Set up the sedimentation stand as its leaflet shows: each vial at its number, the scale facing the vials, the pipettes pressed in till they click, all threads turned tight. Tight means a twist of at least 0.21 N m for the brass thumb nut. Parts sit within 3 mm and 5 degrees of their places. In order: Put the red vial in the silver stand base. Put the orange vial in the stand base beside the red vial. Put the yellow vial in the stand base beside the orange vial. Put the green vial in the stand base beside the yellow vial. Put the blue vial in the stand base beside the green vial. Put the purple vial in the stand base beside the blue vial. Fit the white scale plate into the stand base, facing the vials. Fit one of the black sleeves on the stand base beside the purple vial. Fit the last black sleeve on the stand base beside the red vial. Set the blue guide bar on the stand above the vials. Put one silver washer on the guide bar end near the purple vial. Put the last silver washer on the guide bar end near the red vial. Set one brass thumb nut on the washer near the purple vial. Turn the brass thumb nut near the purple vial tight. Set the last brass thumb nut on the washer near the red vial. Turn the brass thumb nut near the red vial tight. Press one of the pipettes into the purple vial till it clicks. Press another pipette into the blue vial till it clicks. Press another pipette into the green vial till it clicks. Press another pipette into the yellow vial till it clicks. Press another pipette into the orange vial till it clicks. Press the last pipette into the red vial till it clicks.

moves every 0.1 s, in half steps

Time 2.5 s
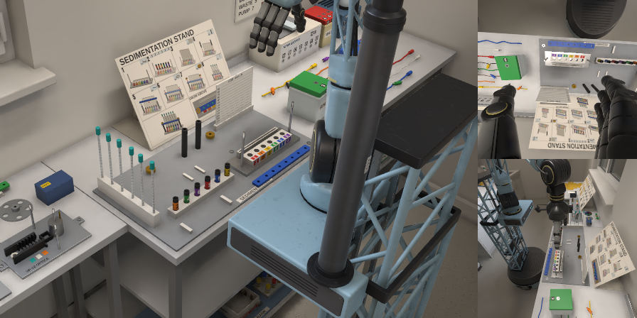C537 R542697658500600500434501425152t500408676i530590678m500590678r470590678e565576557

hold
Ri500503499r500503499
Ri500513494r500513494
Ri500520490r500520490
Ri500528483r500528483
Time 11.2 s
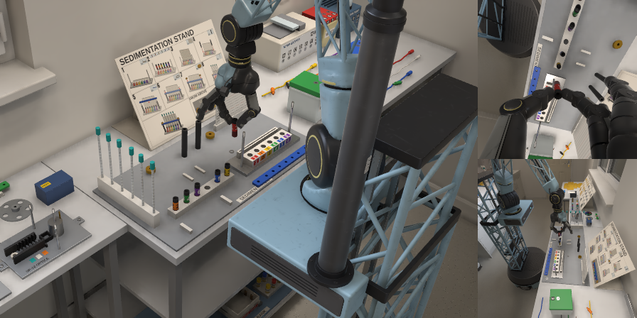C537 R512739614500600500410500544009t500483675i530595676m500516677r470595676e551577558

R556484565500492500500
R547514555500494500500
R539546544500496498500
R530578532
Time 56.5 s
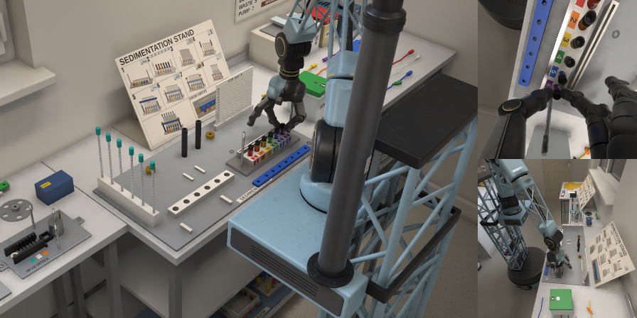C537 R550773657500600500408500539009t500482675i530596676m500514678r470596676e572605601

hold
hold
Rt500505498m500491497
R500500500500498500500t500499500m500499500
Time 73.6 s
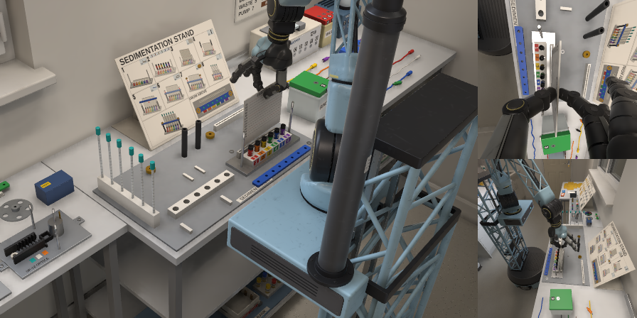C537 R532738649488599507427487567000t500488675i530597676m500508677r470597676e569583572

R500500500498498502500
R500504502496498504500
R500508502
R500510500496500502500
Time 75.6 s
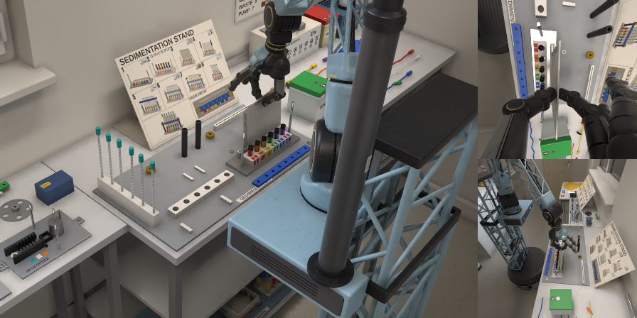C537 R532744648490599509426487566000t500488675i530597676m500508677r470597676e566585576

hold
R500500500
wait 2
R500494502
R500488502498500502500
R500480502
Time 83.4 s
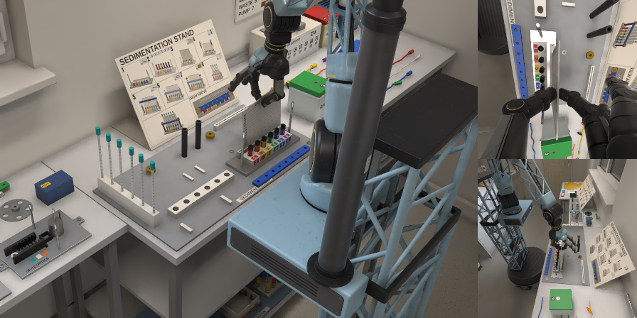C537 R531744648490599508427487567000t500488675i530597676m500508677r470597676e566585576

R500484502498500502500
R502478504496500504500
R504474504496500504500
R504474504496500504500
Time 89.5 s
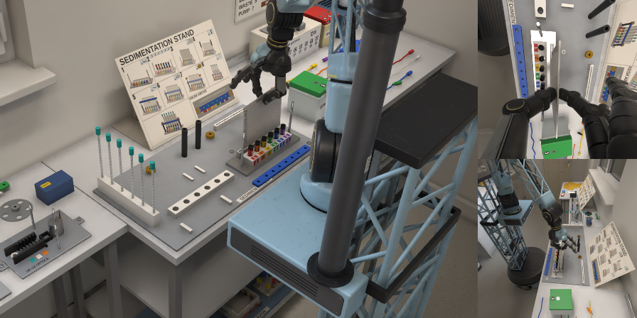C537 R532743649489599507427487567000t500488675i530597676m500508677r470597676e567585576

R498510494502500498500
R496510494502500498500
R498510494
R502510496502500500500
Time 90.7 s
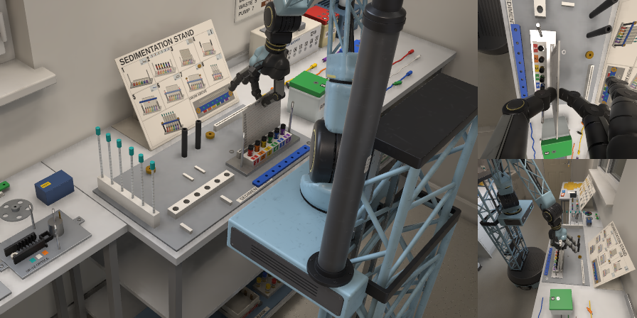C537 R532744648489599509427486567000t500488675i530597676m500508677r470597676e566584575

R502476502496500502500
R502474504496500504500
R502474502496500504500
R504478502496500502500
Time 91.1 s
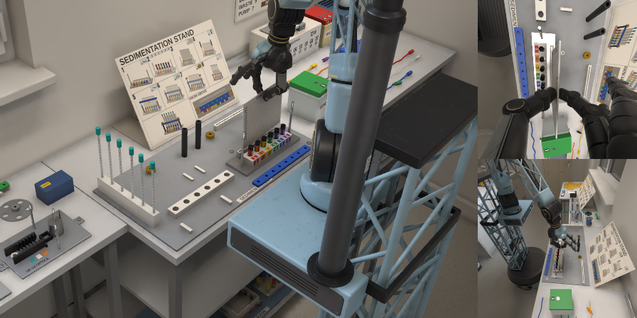C537 R532739648487599506427486567000t500488675i530597676m500508677r470597676e568583573

R500484502
R500492502498500502500
hold
R502500500
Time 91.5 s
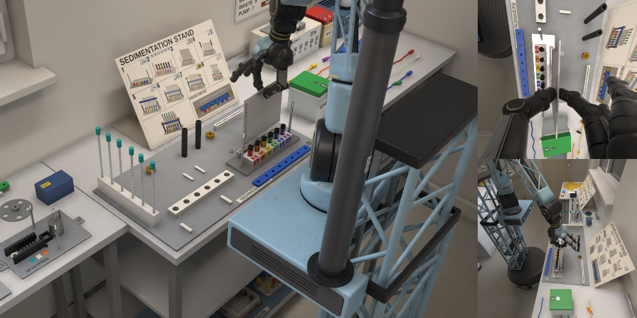C537 R532737649486599505427486567000t500488675i530597676m500508677r470597676e569583572

hold
hold
hold
R500500500
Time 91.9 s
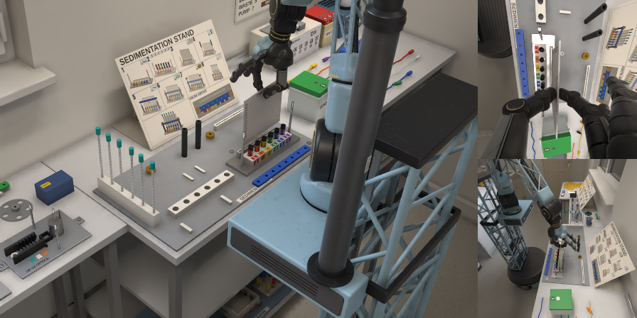C537 R532737649486599505427486567000t500488675i530597676m500508677r470597676e569583573

R500504502500500498500
R500508502
R500510502
R500510500500502500500
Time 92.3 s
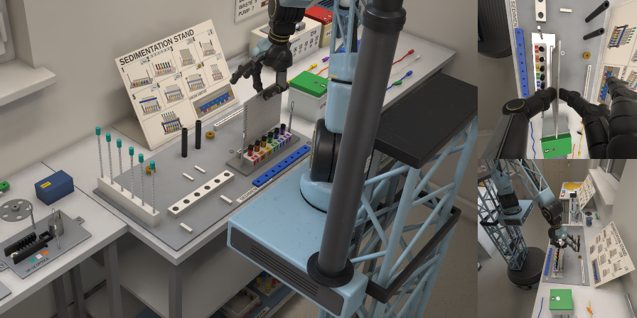C537 R532739649487599505427487567000t500488675i530597676m500508677r470597676e569584574

R500510500
R500510500
R502508502
R504504506
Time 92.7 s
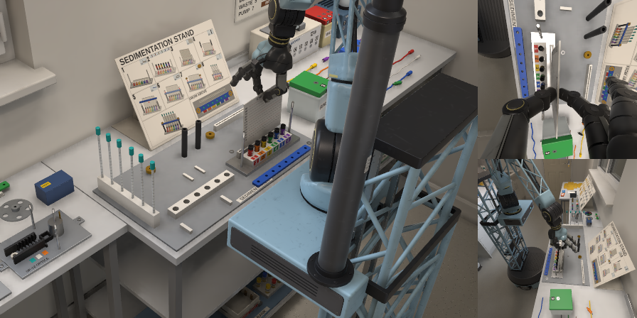C537 R533741649487599505428487568000t500488675i530597676m500508677r470597676e569585575

R502504504
R500508498502500498500
R496510494504500496500
R494510494504500496500
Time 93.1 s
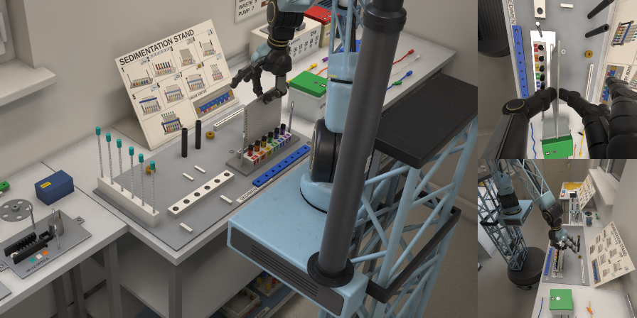C537 R532743649489599507428487568000t500488675i530597676m500508677r470597676e568585576

R496508494504500496500
R498510494504500498500
R496510494
R498510494502500500500
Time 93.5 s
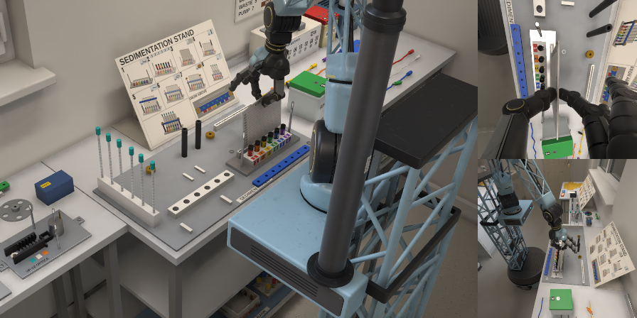C537 R531744648490599509427487567000t500488675i530597676m500508677r470597676e565585576

R500510496
R500500500
hold
R498500502
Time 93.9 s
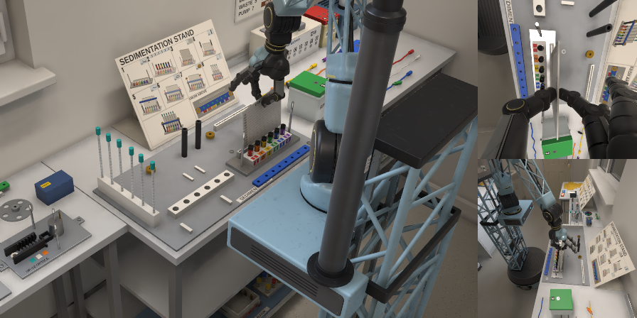C537 R531744648490599509427486567000t500488675i530597676m500508677r470597676e565585576

hold
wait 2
R500492500
R500484500498500500500
R500478502496500502500
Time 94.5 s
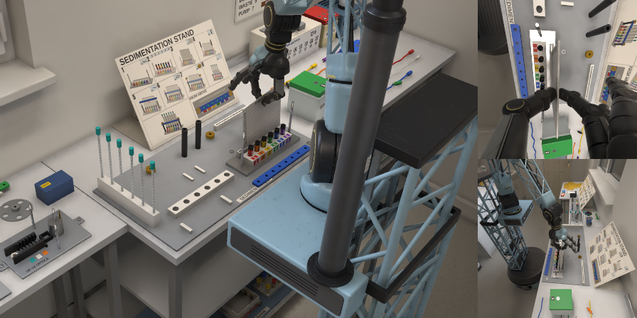C537 R531743648490599509427487567000t500488675i530597676m500508677r470597676e565584575

R502476504496500504500
R502476504496500504500
R502478502
R500484502498500502500
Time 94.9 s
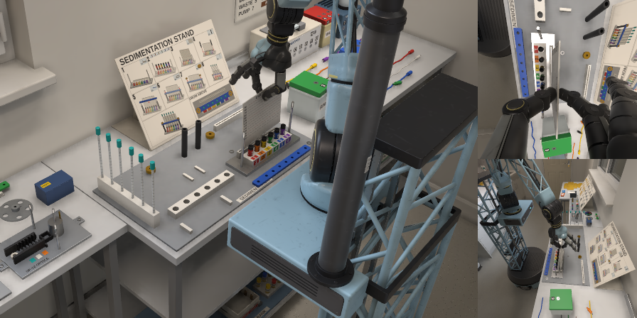C537 R532738649488599506427487568000t500488675i530597676m500508677r470597676e567583573

hold
hold
R500500500
hold
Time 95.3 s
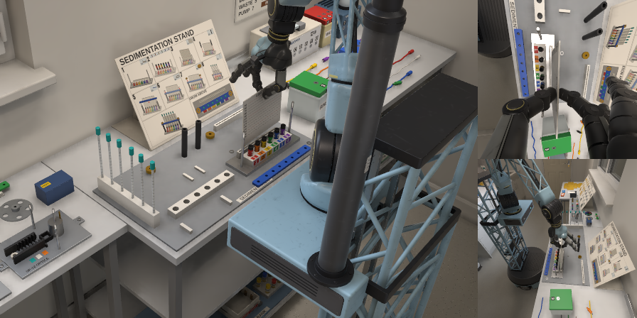C537 R532738649487599506428487568000t500488675i530597676m500508677r470597676e568583573

hold
R498500496
R496500492500498500500
R493500490
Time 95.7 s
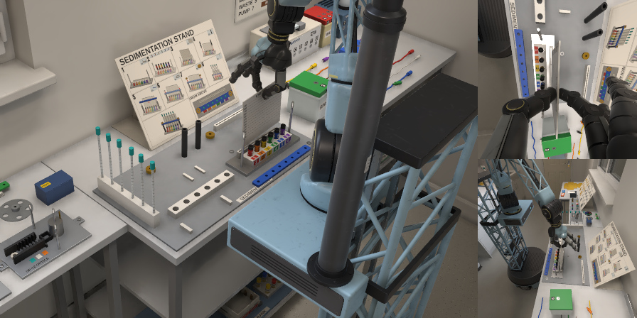C537 R531738648487599506427487567000t500488675i530597676m500508677r470597676e568583573

R494502492500496500500
R496502494
hold
hold
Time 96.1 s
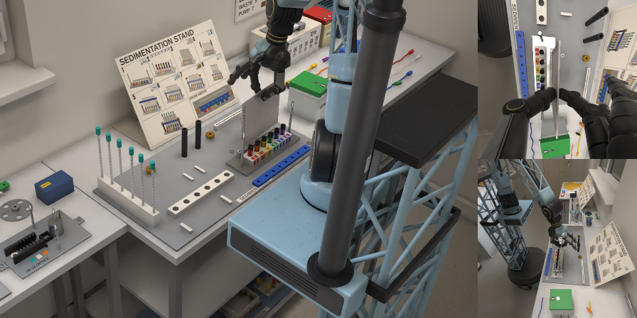C537 R531738647487599506426487566000t500488675i530597676m500508677r470597676e568583572

hold
hold
R500500500
R500502500
R500504500
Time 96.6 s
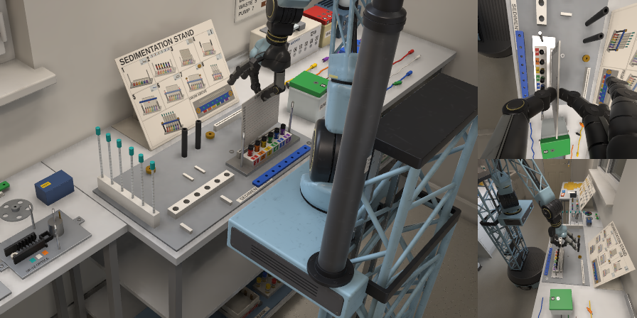C537 R531738647487599506426487566000t500488675i530597676m500508677r470597676e568583573

R500508500498502500500
R498508498
R498508498500500500500
R498506496
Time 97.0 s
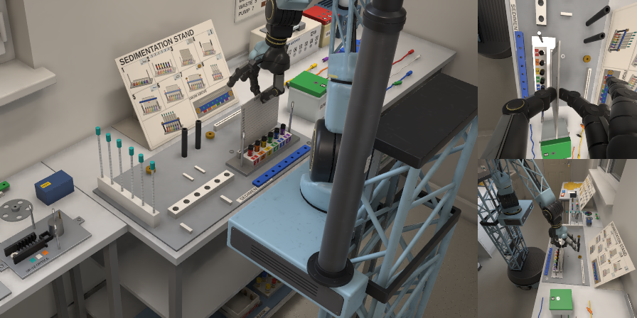C537 R530740647487599505427487567000t500488675i530597676m500508677r470597676e568584574

R498504496
R498502498
R498500498
hold
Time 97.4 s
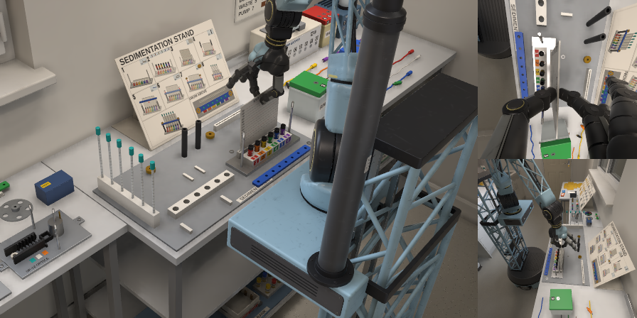C537 R530741646487599505426487567000t500488675i530597676m500508677r470597676e567584574

hold
hold
R500500498
R496500494
R494500492
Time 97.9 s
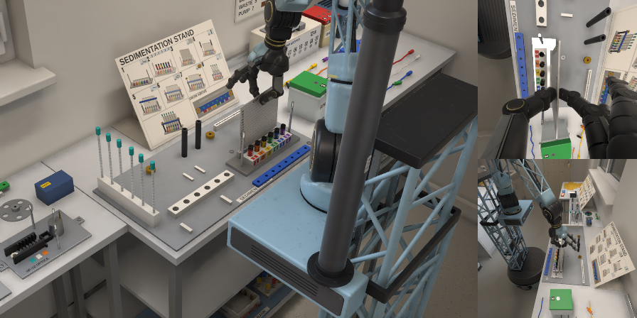C537 R529741646487599505427487567000t500488675i530597676m500508677r470597676e567584574

R494500494
R498502498498500502500
R502504502496500502500
R506508506494500504500
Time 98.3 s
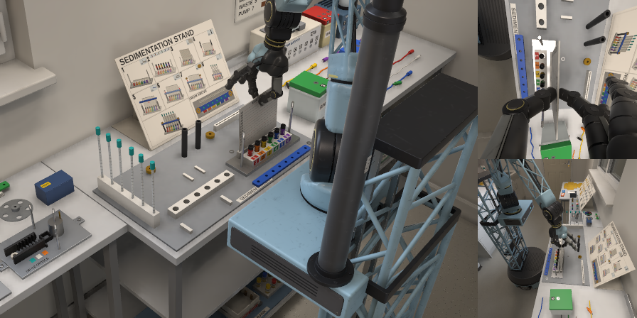C537 R529742645486599504427487567000t500488675i530597676m500508677r470597676e568584575

R506508508494500504500
R506508506494500504500
R506508506496500504500
R506510504
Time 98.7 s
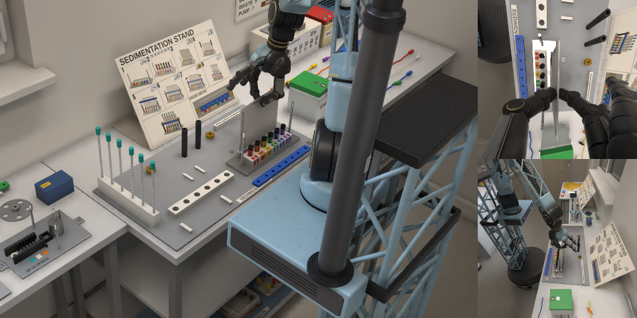C537 R530744647483599500427487567000t500488675i530597676m500508677r470597676e571586578

R506510504
R504510502500500502500
R504510500
R506510500500500502500
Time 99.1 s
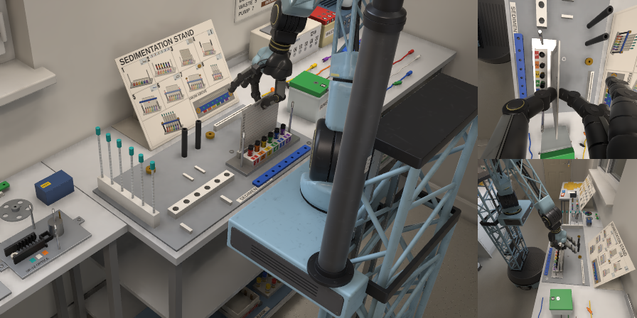C537 R531746647482598500427487567000t500488675i530597676m500508677r470597676e572588580

R504508500
R502506500
R500504498
hold
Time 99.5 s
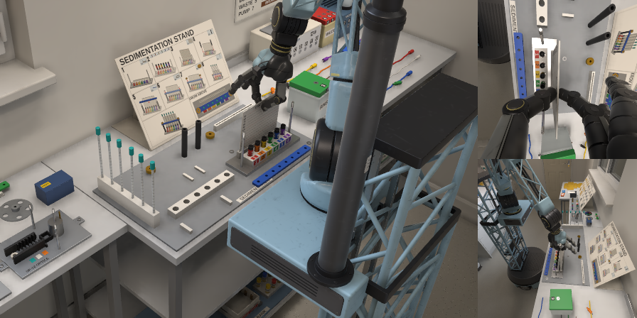C537 R532747647482598500427486567000t500488675i530597676m500508677r470597676e573588581

hold
Rm500480491
R500500500t500506498m500490496
R500500500498500502500t500499500m500499500
Rm500501500
R500500500498500502500
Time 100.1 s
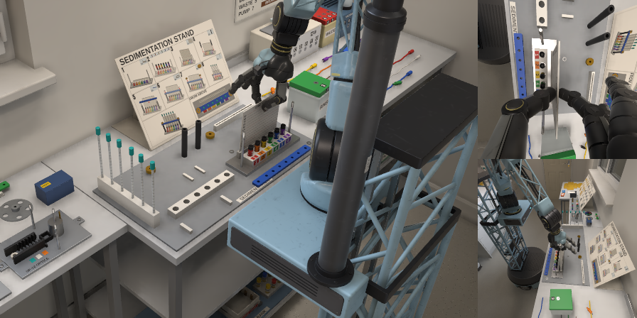C537 R532747647481598500427486567001t500486675i530597676m500510678r470597676e574589581

R500500500498500502500t500500499m500501499
R500496500t500499499m500501499
R500484500t500494500i500504498m500505499r500504498
R500470500t500488501i500515491m500511500r500515491
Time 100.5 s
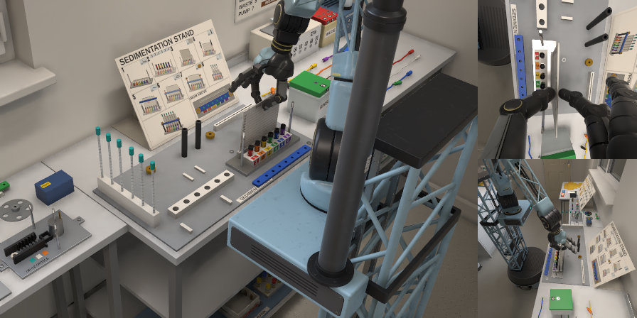C537 R532745647480598499427486567006t500483675i530599675m500513677r470599675e574588581

R500456498t500487501i500517490m500513501r500517490
R498450500t500489501i500516489m500511501r500516489
R488456501t500494500i500514490r500514490
R472472500500502498500t500498500i500511491r500511491
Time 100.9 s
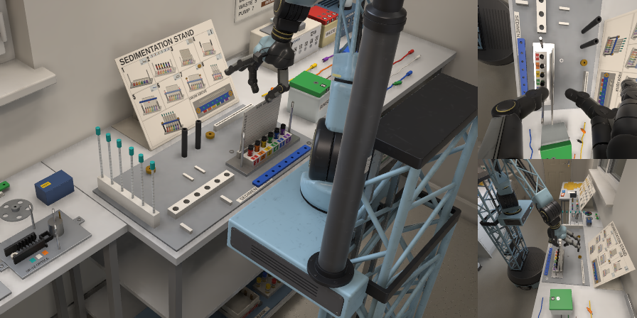C537 R530736647480598499428486567030t500471676i530619662m500525678r470619662e574584575

R444490499500506494500
R418502499502510492500m500501500
R396516498503510490500e443510521
R392528498503510488500i500501499r500501499e452522537
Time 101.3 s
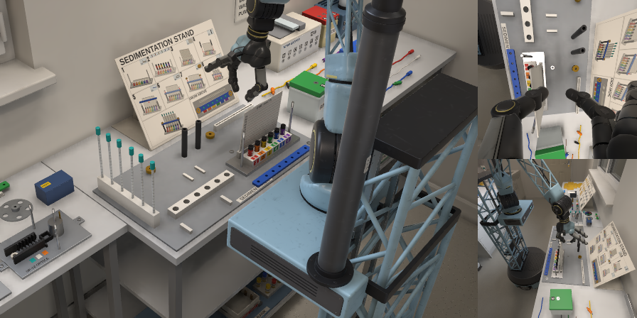C537 R513737646486599501431489572031t500471676i530624657m500526678r470624657e564585576

R390538498503510488500e455534551
R392544500503510490500e449538553
R400550498504510492500e435540550
R410554499504510492500e420538539
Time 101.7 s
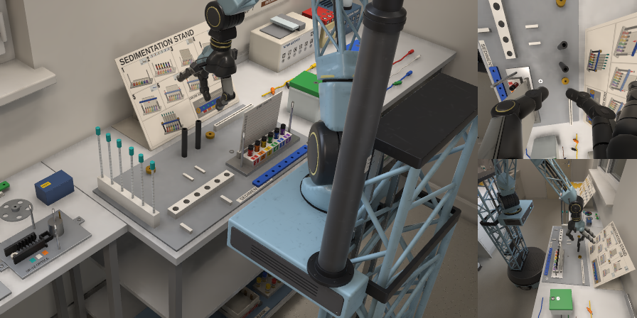C537 R493747646493600504436493576032t500471676i530625657m500526678r470625657e553592586

R432554498502506494500e419534527
R454550497502504496500e433530520
R478544499502502498500e459524516
R494540500
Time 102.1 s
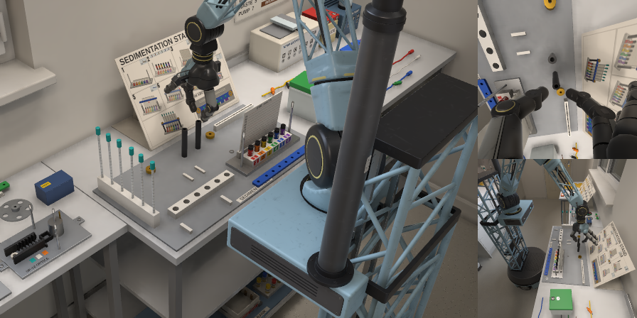C537 R484757646497600504438495578032t500471676i530625657m500526678r470625657e540598591

R500526500
R502512500
hold
hold
hold
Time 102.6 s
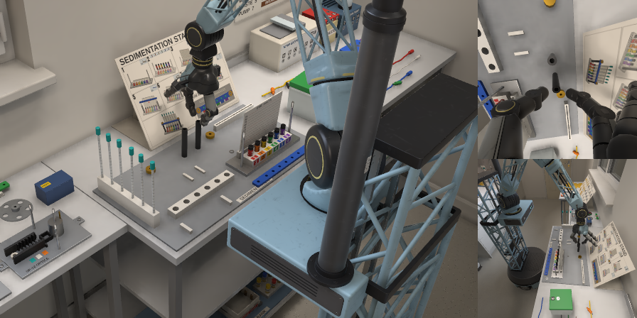C537 R484760646496600505438494578032t500471676i530625657m500526678r470625657e538600593

R502514500t500503500m500496500
R502526500t500505500m500494500
R500530500
R498522500t500505500m500494500
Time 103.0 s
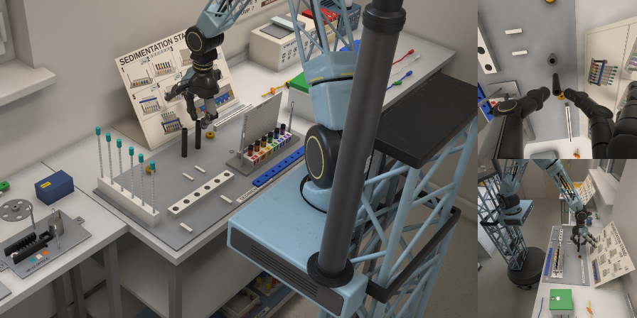C537 R484764646497600504438494578023t500475676i530625657m500522678r470625657e537602595

R498512498t500505500m500494500
Rt500505500m500494500
Rt500505500m500494500
R502500500t500501500m500497499
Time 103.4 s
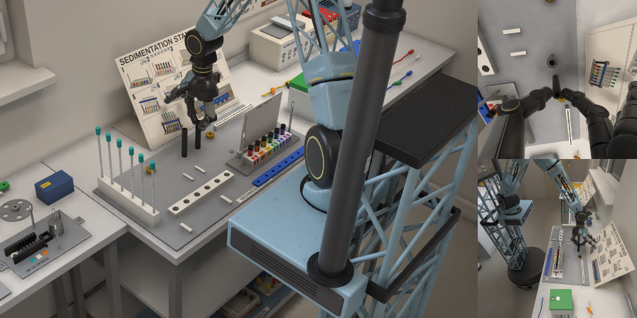C537 R484765646496600505438494578014t500479676i530625657m500517679r470625657e536603595

Rt500505498i500496504m500490496r500496504
Rt500509496i500493506m500484493r500493506
R500500500t500511495i500493506m500482492r500493506
Rt500512495i500492506m500482492r500492506
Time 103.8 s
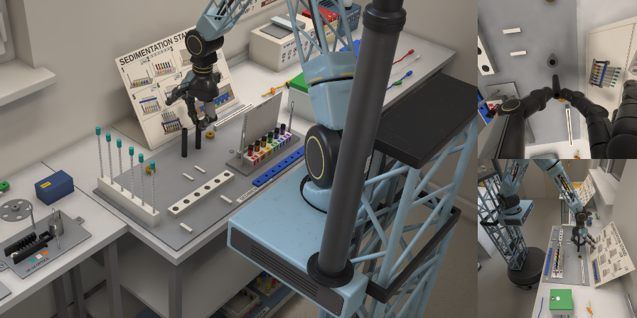C537 R484765646496600505438494578011t500480675i530619662m500515678r470619662e536603595

Rt500511496i500492506r500492506
R500492500i500492506r500492506
R500478500i500492505r500492505
R500464500i500492505r500492505
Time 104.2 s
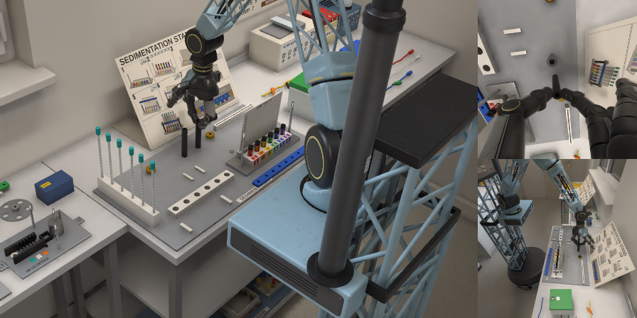C537 R484764646496600505438494578011t500481675i530610669m500515678r470610669e537602594

R500454500i500492504r500493504
R508452502i500492504r500492504
R522452505i500493504
R543448510i500493503r500494503
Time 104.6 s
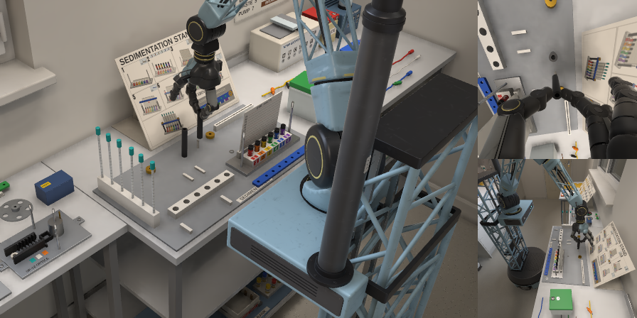C537 R486754647496600505438494578011t500481675i530600674m500515678r470600674e541597590

R563436516r500494503
R577426519
R583422519
R583424519e564464458
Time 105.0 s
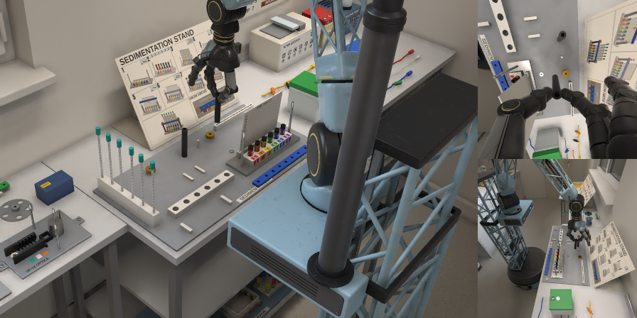C537 R500740650496600505438494578011t500481675i530595676m500515678r470595676e553589582

R583428521e560468458
R587430523e554472459
R589434523
R591436523
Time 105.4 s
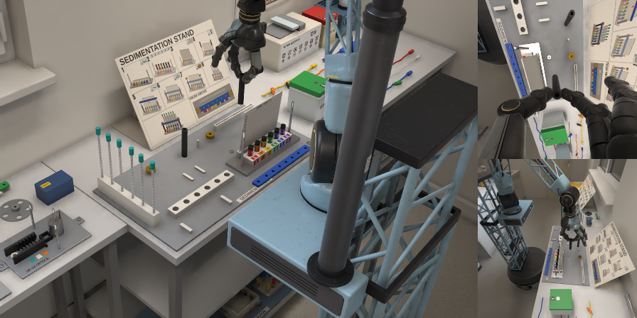C537 R518726655496600505438494578011t500481675i530595676m500515678r470595677e564583573

R597442522
R602452524
R604464526
R602486526500500500500
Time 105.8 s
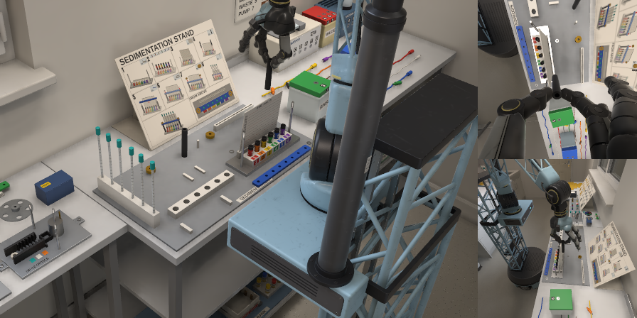C537 R538716659496600505438494578011t500481675i530595676m500515678r470595677e572580567

R596508524
R579530519
R557548515
R535554508e522520533
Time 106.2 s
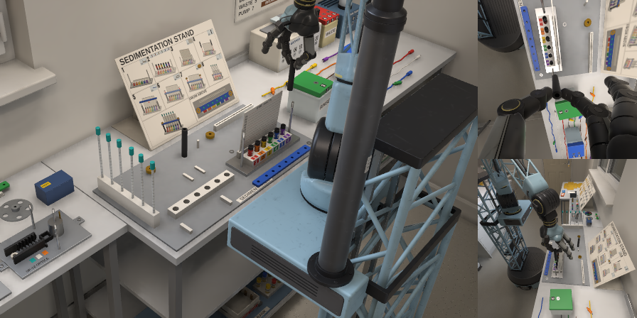C537 R554720664496600505438494578011t500481675i530595676m500515678r470595677e578582570

R516548503e516518527
R506534500
R500518500
hold
